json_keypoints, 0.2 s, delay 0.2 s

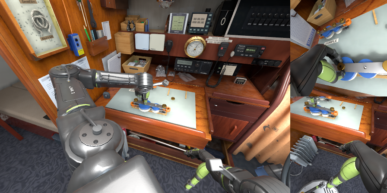R 281 141 63, -42 30 -86, 73 67 -12, 96, tips 15 -12 123, 21 106 124, 4 106 125, -13 107 122, -28 104 102. L 332 536 71, 0 -1 -100, -35 -94 0, 22, tips 15 -27 124, 23 -66 125, 6 -64 125, -10 -40 66, -21 -39 59. Base. Head 59 38. Camera 64 77 528, 40 67 -62, 86 -51 0
{"right": {"points": [331.3, 105.0, 166.3, 238.7, 102.2, 70.4, 323.6, 180.0, 56.4], "thumb": [15.0, -12.0, 123.1], "index": [21.1, 105.7, 124.2], "middle": [4.0, 106.3, 125.3], "ring": [-12.5, 106.7, 121.6], "little": [-28.1, 104.4, 102.2]}, "left": {"points": [331.7, 536.8, 191.2, 324.5, 516.3, 71.3, 339.4, 556.0, 71.1], "thumb": [15.3, -27.4, 124.0], "index": [23.3, -65.6, 125.1], "middle": [6.1, -64.2, 124.8], "ring": [-9.7, -39.9, 65.6], "little": [-21.5, -38.9, 59.5]}, "base": [0.0, 0.0, 0.000], "head": [1.037, 0.672]}

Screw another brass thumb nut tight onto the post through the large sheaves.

{"right": {"points": [332.2, 104.9, 166.1, 239.5, 102.1, 70.4, 324.4, 180.0, 56.3]}, "left": {"points": [333.4, 536.0, 189.9, 332.0, 523.5, 69.9, 333.7, 548.0, 69.8], "thumb": [16.0, -37.0, 122.2], "index": [23.4, -61.5, 124.2], "middle": [6.1, -60.3, 124.0], "ring": [-9.7, -40.9, 63.6], "little": [-21.5, -39.9, 57.5]}, "base": [0.1, -0.1, 0.000]}
